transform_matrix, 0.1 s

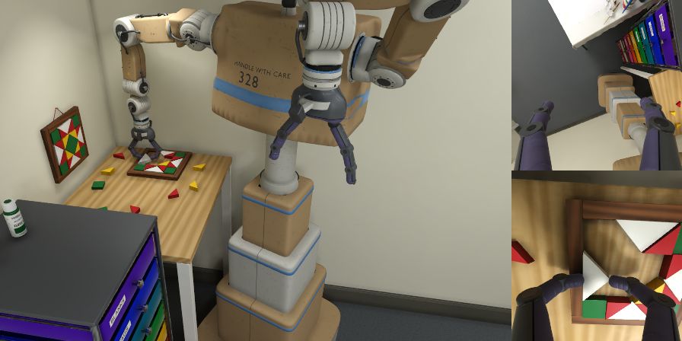R 11 -594 22, 0 0 -100, -39 92 0, 32, tips 0 -25 130, 0 24 131. L 409 257 480, 0 0 -100, 0 -100 0, 126, tips 0 75 146, 0 -74 147. Base. Camera 983 475 840, -74 -42 -53, -51 86 3
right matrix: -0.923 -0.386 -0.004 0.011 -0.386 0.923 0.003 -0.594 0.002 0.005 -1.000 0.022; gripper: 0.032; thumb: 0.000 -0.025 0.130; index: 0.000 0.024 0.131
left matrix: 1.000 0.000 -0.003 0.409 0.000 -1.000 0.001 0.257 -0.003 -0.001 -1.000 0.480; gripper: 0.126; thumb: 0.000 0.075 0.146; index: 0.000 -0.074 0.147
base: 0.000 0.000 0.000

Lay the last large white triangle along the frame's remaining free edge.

right matrix: -0.923 -0.386 -0.004 0.010 -0.386 0.923 0.002 -0.595 0.003 0.003 -1.000 0.019; gripper: 0.017; thumb: 0.000 -0.020 0.128; index: 0.000 0.016 0.128
left matrix: 1.000 0.000 -0.004 0.409 0.000 -1.000 0.001 0.257 -0.004 -0.001 -1.000 0.480
